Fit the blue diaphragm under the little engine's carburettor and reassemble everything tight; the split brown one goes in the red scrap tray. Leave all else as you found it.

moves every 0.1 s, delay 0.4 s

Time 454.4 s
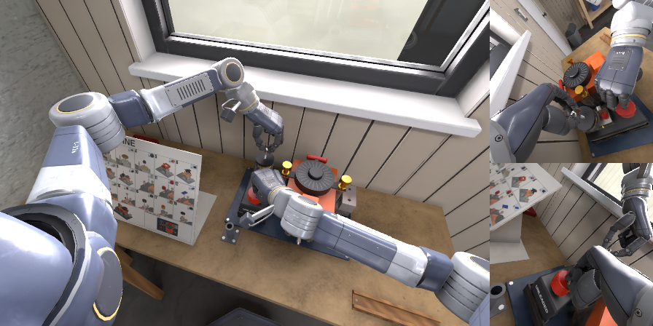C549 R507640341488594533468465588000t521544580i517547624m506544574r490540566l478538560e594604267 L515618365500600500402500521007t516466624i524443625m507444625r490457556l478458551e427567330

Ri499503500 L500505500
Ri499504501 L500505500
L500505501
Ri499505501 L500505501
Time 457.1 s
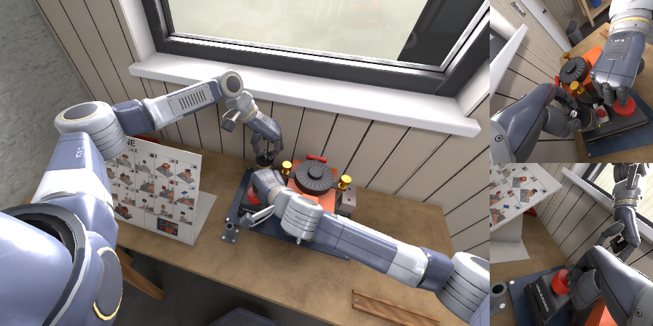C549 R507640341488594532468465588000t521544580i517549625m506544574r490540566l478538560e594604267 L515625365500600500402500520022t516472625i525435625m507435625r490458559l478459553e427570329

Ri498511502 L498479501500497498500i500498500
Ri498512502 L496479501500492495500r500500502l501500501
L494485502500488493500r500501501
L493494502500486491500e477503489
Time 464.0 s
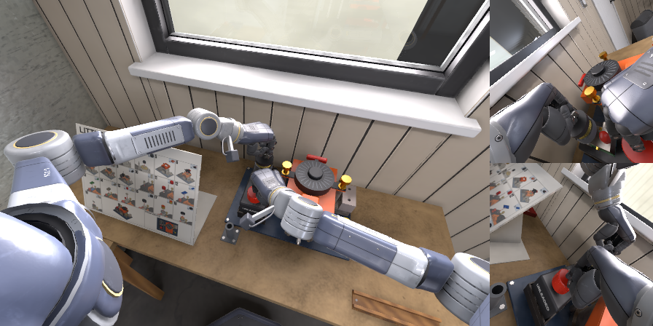C549 R507640341487594533468465588000t521544580i517551625m506544574r490540566l478538560e594604267 L516625362531595511411533468000t521456580i516448626m506456575r490460566l478461560e406577316

Ri499506501 L493500515i500502499
L499500518
L505501518e511501509
L510501514i500499500e511498510
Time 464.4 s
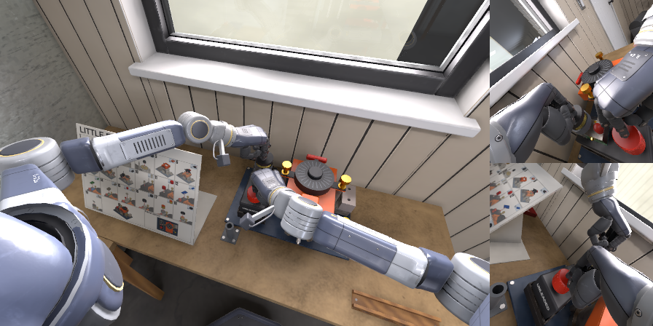C549 R507640341487594533468465588000t521544580i517552626m506544574r490540566l478538560e594604267 L511625362531595511411533469000t521456580i517452624m506456575r490460566l478461560e403579313

L513501510i499496501e512498510
Ri499506501 L514500504i499494502e510499508
L513500498e507498506
Ri499506501 L510501491i499494502e502496503
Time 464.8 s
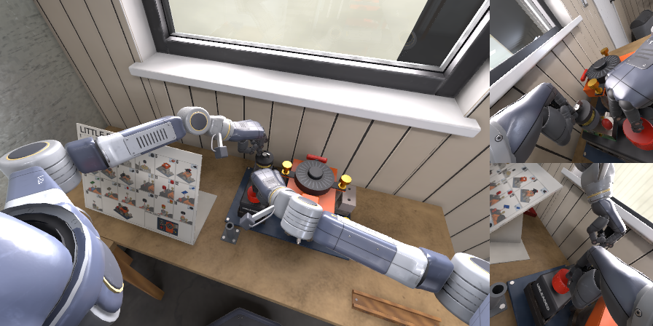C549 R508640341488594533468465588000t521544580i517551625m506544574r490540566l478538560e594604267 L511625368531595511411532469000t521456580i518456623m506456575r490460566l478461560e408580316

L507501486i499497501e498493501
Ri499506501 L502501482i499496501e494493498
Ri499506501 L497501481i499497501e490495494
L491501483e488498491
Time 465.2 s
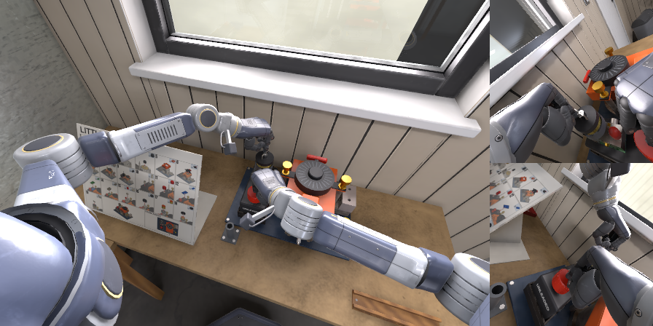C549 R508640341487594533468465588000t521544580i517551625m506544574r490540566l478538560e594604267 L516625369530595511411532468000t521456580i518455623m506456575r490460566l478461560e410579318

L487501488e488500490
L485501495e489502490
L486501502e492503492
L489501509
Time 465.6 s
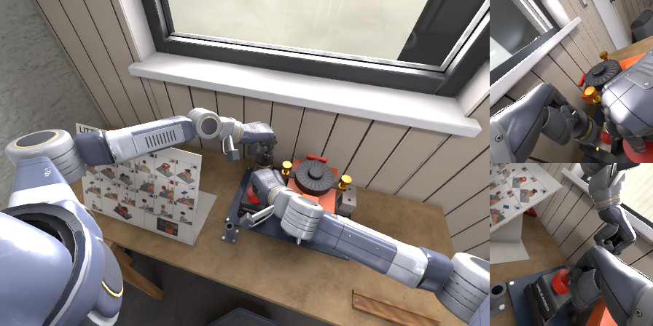C549 R507640341487594533468465588000t521544580i517551625m506544574r490540566l478538560e594604267 L516625363531595511411533468000t521456580i517449626m506456575r490460566l478461560e407577316

L493501515i500504499
L498501518i500505498
L503501519i501505498
Ri499504500 L509501517
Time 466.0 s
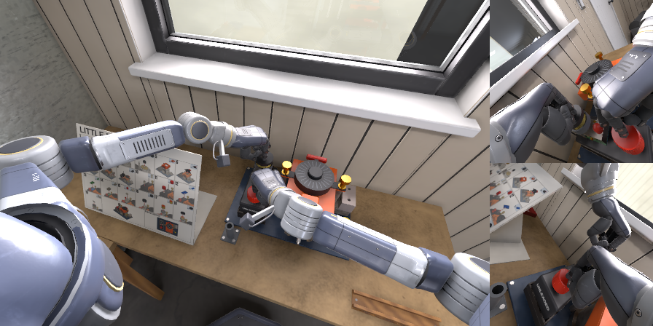C549 R507640341487594533468465588000t521544580i517551625m506544574r490540566l478538560e594604267 L511625362531595511411533469000t521456580i516446626m506456575r490460566l478461560e403578314

L512501512i500501500
L514500506
L514500499i499498501e508494508
L511501492i499496501e503492505
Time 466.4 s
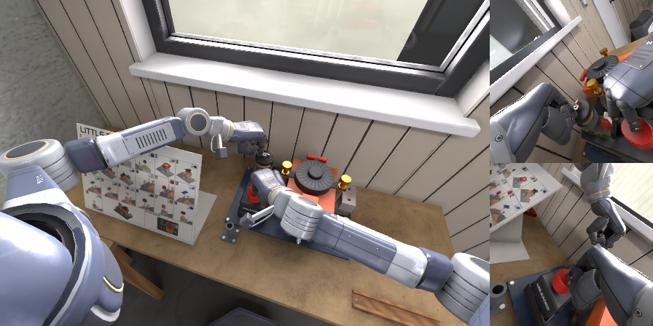C549 R508640341488594533468465588000t521544580i517551625m506544574r490540566l478538560e594604267 L511625368531595511411532469000t521456580i518456623m506456575r490460566l478461560e407580316

L508501486i499495502e498493501
Ri499505501 L503501482i499494502e495494498
R502517500 L498500481i499497501e491494495
L492500483e488496492
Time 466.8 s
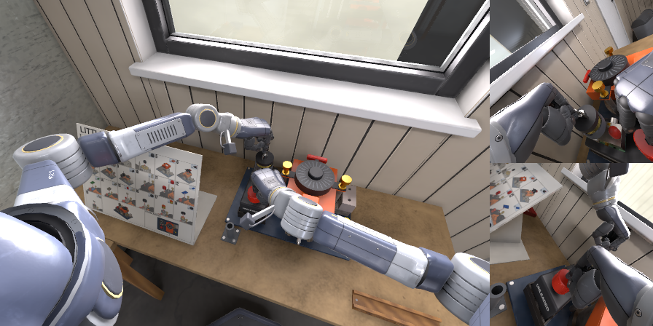C549 R508640341487594533468465588000t521544580i517550625m506544574r490540566l478538560e594604267 L516625369531595511411532468000t521456580i518458622m506456575r490460566l478461560e410578319

L488501487e487499490
L486501494i500502499e489503490
L486501501e492505491
L489501509i500502499e496507494
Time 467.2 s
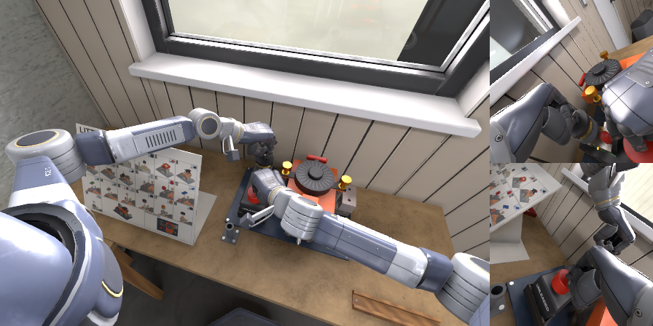C549 R507640341487594533468465588000t521544580i517551625m506544574r490540566l478538560e594604267 L516625363531595511411533468000t521456580i517449625m506456575r490460566l478461560e407576317

L493501514e501506499
L498501517i499499501e505505503
L503501518e509503507
L508501516e511501509
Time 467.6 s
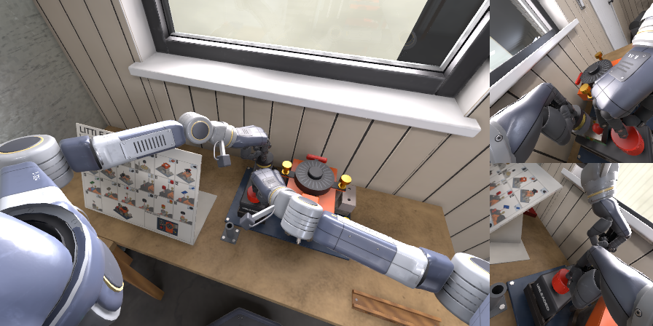C549 R507640341487594533468465588000t521544580i517551625m506544574r490540566l478538560e594604267 L511626361531595511411532469000t521456580i517454624m506456575r490460566l478461560e404578314

L512501512i499495502e513501510
L513501507e511499509
L513501501i499494502e508497507
L510500496e504497504
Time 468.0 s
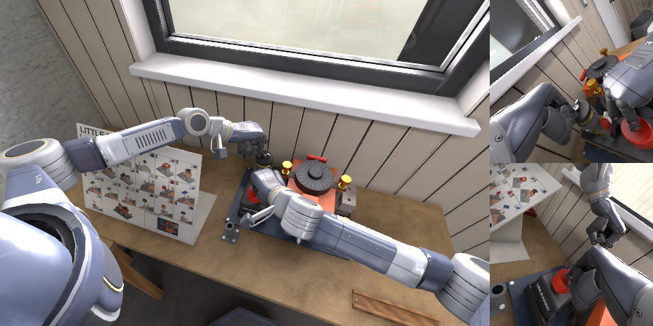C549 R508640341487594533468465588000t521544580i517551625m506544574r490540566l478538560e594604267 L511625368531595511411532469000t521456580i518456623m506456575r490460566l478461560e407579316

L507500493i499496501e501496502
L505500490e499495501
R502516500 L503500489i499495502e497496499
L501500488i499495502e495498497
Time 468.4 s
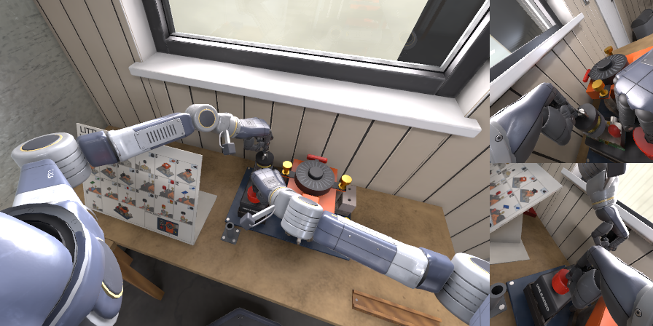C549 R508640341487594533468465588000t521544580i517551625m506544574r490540566l478538560e594604267 L516626370530595511411532468000t521456580i517454624m506456575r490460566l478461560e410579319

L498501487i499497501e495497497
L496501488e492497495
L495501490e493498495
L495501491i500502500e494497496
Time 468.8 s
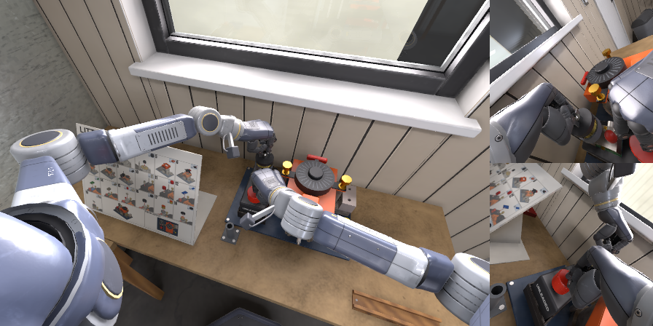C549 R508640341487594533468465588000t521544580i517551625m506544574r490540566l478538560e594604267 L517625366531595511411533468000t521456580i517450625m506456575r490460566l478461560e409577318

L494501493i500503499
L494501495i500505499
L495502497i501506499
R502516501 Li501507498
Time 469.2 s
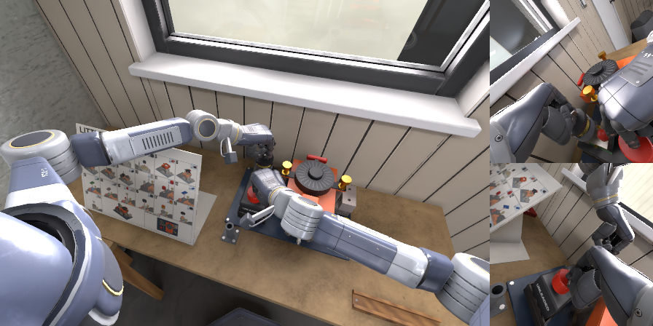C549 R507640341487594533468465588000t521544580i517551625m506544574r490540566l478538560e594604267 L515625362531594511411533468000t521456580i516444627m506456575r490460566l478461560e406576316

Li501509498
Ri500503500 Li501509497
Li501510497
L497501499i501509497
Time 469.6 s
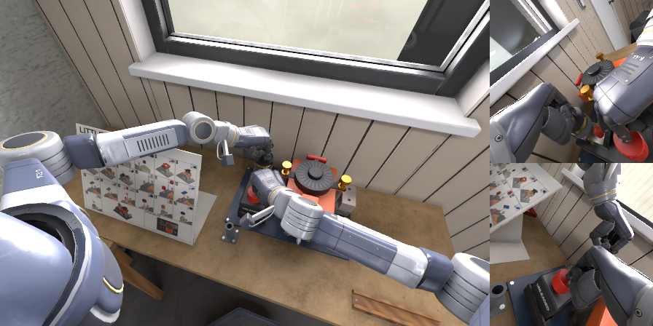C549 R507640341487594533468465588000t521544580i517551625m506544574r490540566l478538560e594604267 L514625361531594511411533468000t521456580i516444627m506456575r490460566l478461560e405576315

L495501500i502510497
L494501501i502512496
Ri499503500 L493501502i502511496
L494501502
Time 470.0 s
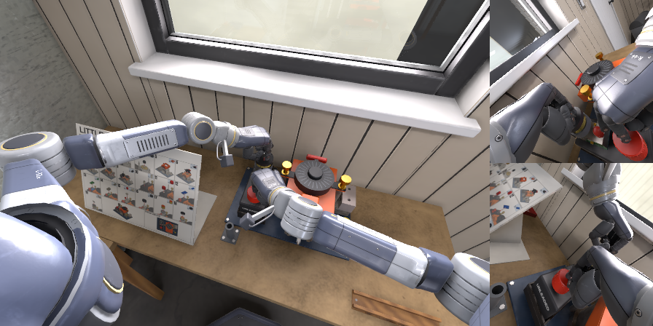C549 R507640341487594533468465588000t521544580i517551625m506544574r490540566l478538560e594604267 L514626361531594511411533469000t521456580i516447626m506456575r490460566l478461560e405576315

L499501501500500500500i502511496
L503501500
L500501500
L494501501i501507497
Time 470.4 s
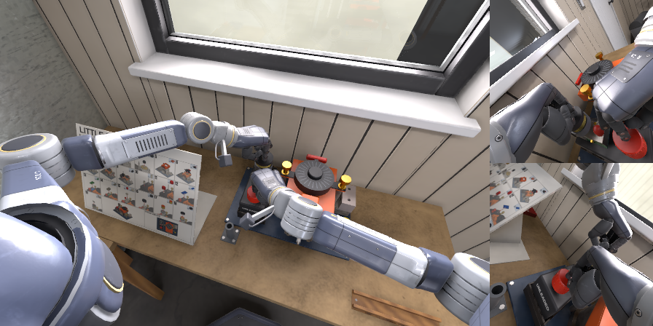C549 R507640341487594533468465588000t521544580i517551625m506544574r490540566l478538560e594604267 L513625361531595511411533469000t521456580i517451625m506456575r490460566l478461560e404577315

L491500503i500504498
L492500506500502500500i500505498
L493501509500508500500
L495501509500515500500i500502499
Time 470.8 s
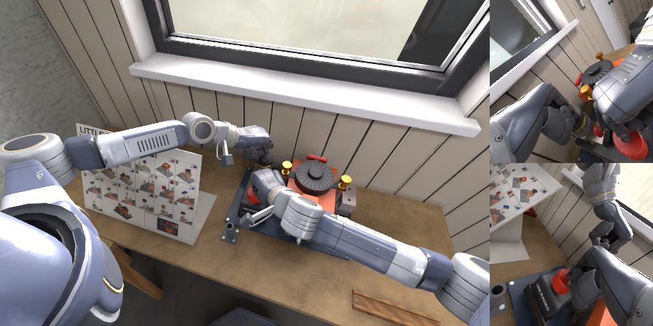C549 R507640341487594533468465588000t521544580i517551625m506544574r490540566l478538560e594604267 L513626361531595511411533469000t521456580i519457623m506456575r490460566l478461560e405577315

L497501508500518500500i500498501e514514506
L498500507500519500500i499496502e516507510
L500500507500519500500
L501500507500518500500i499497501
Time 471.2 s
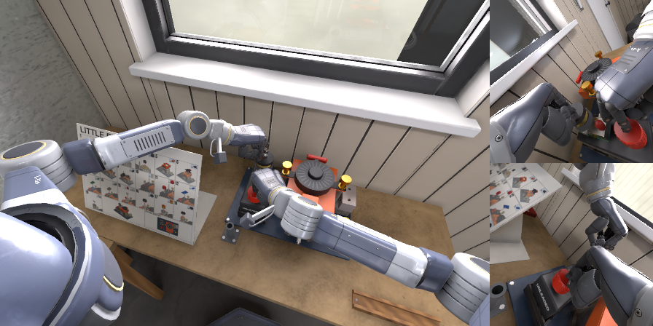C549 R508640341487594533468465588000t521544580i517551625m506544574r490540566l478538560e594604267 L511626363531595509409533474000t521457581i518459622m506456575r490460566l478461560e405581314

L502501507500518500500i500498501
L502501507500518500500
L503500506500516501500i500498501
L503500505500513501500
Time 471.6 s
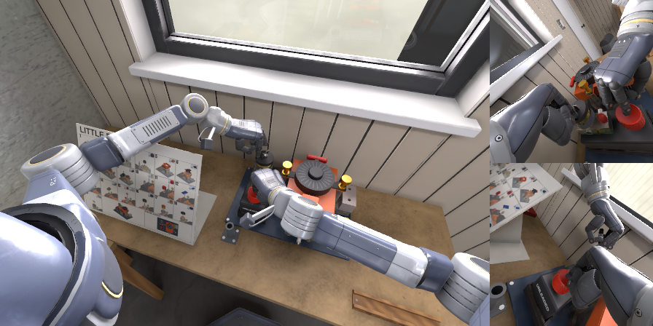C549 R508640341487594533468465588000t521544580i517551625m506544574r490540566l478538560e594604267 L510626366533594499406533503000t521456580i518455623m506456575r490460566l478461560e415586319

L502500503500507500500
hold
hold
L499501500500500500500
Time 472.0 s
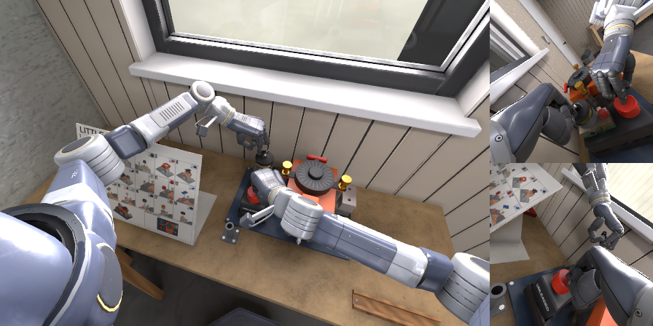C549 R507640341487594533468465588000t521544580i517550625m506544574r490540566l478538560e594604267 L511626368531595491409532526000t521456580i518453624m506456575r490460566l478461560e426584325

hold
hold
L500500501
L500499501
L500498501e500495502
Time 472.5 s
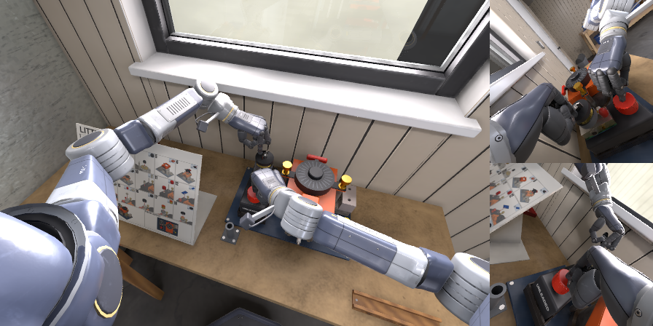C549 R507640341487594533468465588000t521544580i517551625m506544574r490540566l478538560e594604267 L511626369531594489411533530000t521456580i518453624m506456575r490460566l478461560e426584325

L500495500
L500489500
L500485500500498500500
L500485499500495500500
L501488496500491500500
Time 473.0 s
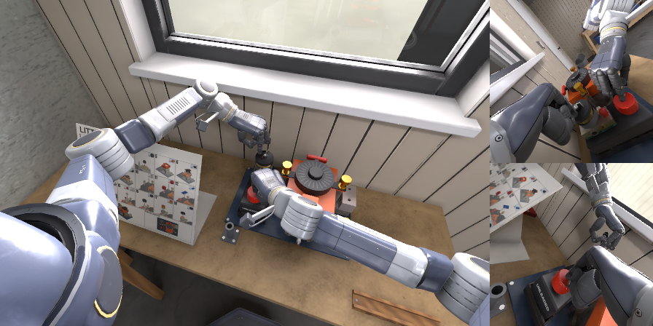C549 R507640341487594533468465588000t521544580i517551625m506544574r490540566l478538560e594604267 L511625369531595490410533530000t521456580i518453624m506456575r490460566l478461560e426583326

L502492494500487500500
L501495493500485500500e477499488
L501497493500484500500e477496488
L502497493500484500500
